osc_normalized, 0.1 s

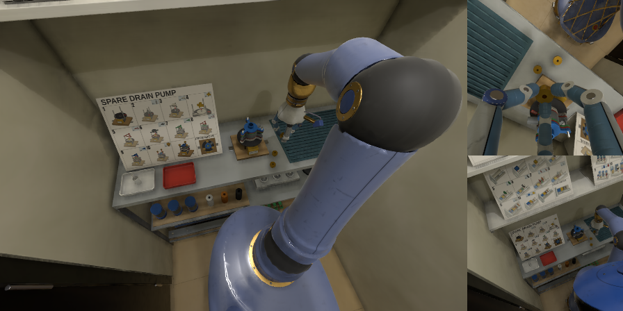R 422 -128 172, 1 1 -100, -14 99 1, 19, tips 0 -18 146, 15 9 146, -15 9 146. Base. Head -11 55. Camera 11 138 675, 57 -11 -81, -18 -98 0

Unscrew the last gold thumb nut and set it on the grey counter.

[-0.034, -0.052, -0.095, 0.000, 0.002, -0.335, 0.94, 0.000, 0.000, 0.000, 0.000, 0.000, 0.000, 0.000, 0.000, 0.000, 0.000, 0.000, 0.000, 0.000, 0.000]
